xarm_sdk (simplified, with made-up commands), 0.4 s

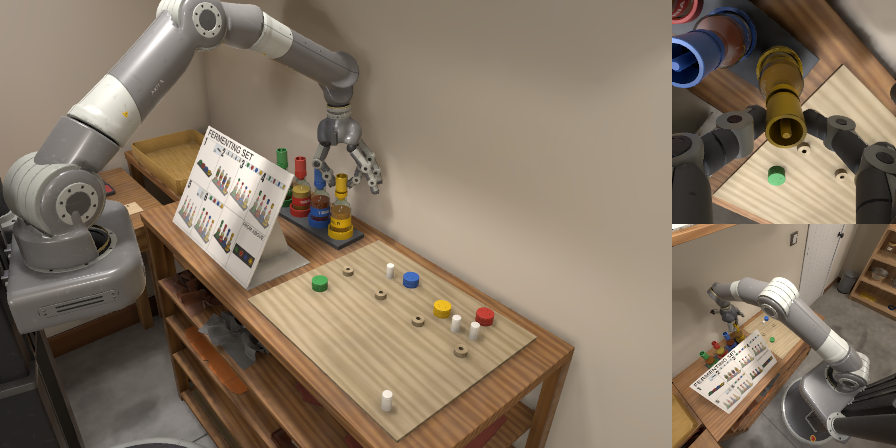R 696 251 185, 3 -2 -100, 78 -62 4, 24, tips 0 -24 175, 30 94 176, 0 23 177, -30 95 176. Base. Camera 140 -897 796, 37 78 -50, 91 -42 1
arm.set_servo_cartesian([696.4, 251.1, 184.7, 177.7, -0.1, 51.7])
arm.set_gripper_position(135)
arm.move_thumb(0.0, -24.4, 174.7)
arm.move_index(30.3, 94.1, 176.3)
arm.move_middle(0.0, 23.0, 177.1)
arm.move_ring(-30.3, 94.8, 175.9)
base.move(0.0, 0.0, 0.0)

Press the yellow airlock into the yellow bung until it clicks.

arm.set_servo_cartesian([696.2, 250.5, 174.2, 177.6, -0.1, 51.7])
arm.set_gripper_position(51)
arm.move_thumb(0.0, 6.8, 160.0)
arm.move_index(30.3, 94.0, 176.4)
arm.move_middle(0.0, -23.1, 151.2)
arm.move_ring(-30.3, 94.7, 176.0)
